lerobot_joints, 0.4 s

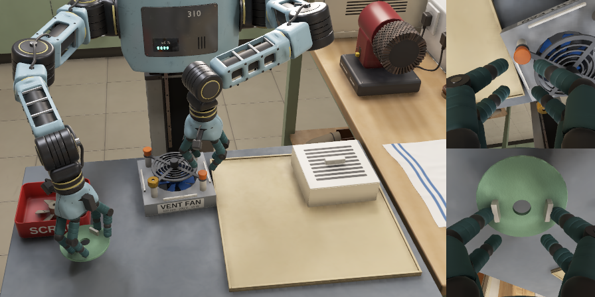R joints 94 29 -101 49 -76 75 60, 652 -239 81, 13 15 -98, -75 66 0, 60, tips 18 -37 131, 19 40 131, -19 33 131, -19 -32 131. L joints 106 16 -105 86 -70 84 -41, 462 23 118, -8 2 -100, -29 -96 1, 27, tips 18 22 131, 19 -21 131, -19 -21 131, -19 22 131. Torso joints 683. Base. Camera 1542 -82 977, -79 11 -61, 13 99 0
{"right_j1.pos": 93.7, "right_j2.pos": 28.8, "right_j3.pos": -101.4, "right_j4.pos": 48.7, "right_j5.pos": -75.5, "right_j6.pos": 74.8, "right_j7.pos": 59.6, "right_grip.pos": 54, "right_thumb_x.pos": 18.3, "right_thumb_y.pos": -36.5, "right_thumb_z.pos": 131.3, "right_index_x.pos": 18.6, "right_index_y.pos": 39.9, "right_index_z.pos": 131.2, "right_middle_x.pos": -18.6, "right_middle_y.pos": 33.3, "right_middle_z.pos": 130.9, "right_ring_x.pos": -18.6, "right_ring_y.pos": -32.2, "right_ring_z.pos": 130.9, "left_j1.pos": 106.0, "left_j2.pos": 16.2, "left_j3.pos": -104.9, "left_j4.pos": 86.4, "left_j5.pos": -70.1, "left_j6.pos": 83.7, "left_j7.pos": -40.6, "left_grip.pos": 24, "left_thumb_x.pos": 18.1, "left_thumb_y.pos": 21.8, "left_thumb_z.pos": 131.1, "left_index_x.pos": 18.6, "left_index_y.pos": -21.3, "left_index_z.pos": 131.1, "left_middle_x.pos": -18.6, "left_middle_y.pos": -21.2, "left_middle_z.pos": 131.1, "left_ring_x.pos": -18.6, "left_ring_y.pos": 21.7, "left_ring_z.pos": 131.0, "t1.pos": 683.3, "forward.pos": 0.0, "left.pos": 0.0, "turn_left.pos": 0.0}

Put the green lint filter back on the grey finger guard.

{"right_j1.pos": 105.4, "right_j2.pos": 36.0, "right_j3.pos": -105.3, "right_j4.pos": 76.9, "right_j5.pos": -77.1, "right_j6.pos": 76.0, "right_j7.pos": 93.8, "right_grip.pos": 40, "right_thumb_x.pos": 18.3, "right_thumb_y.pos": -29.8, "right_thumb_z.pos": 130.3, "right_index_x.pos": 18.6, "right_index_y.pos": 30.2, "right_index_z.pos": 130.7, "right_middle_x.pos": -18.6, "right_middle_y.pos": 30.0, "right_middle_z.pos": 130.7, "right_ring_x.pos": -18.6, "right_ring_y.pos": -28.6, "right_ring_z.pos": 130.7, "left_j1.pos": 112.0, "left_j2.pos": 34.4, "left_j3.pos": -110.2, "left_j4.pos": 99.7, "left_j5.pos": -70.9, "left_j6.pos": 82.2, "left_j7.pos": -17.6, "left_grip.pos": 24, "left_thumb_x.pos": 18.1, "left_thumb_y.pos": 21.4, "left_thumb_z.pos": 131.1, "left_index_x.pos": 18.6, "left_index_y.pos": -20.9, "left_index_z.pos": 131.4, "left_middle_x.pos": -18.6, "left_middle_y.pos": -20.9, "left_middle_z.pos": 131.4, "left_ring_x.pos": -18.6, "left_ring_y.pos": 21.3, "left_ring_z.pos": 131.0, "t1.pos": 682.4, "forward.pos": -0.1, "left.pos": 0.0, "turn_left.pos": 0.0}
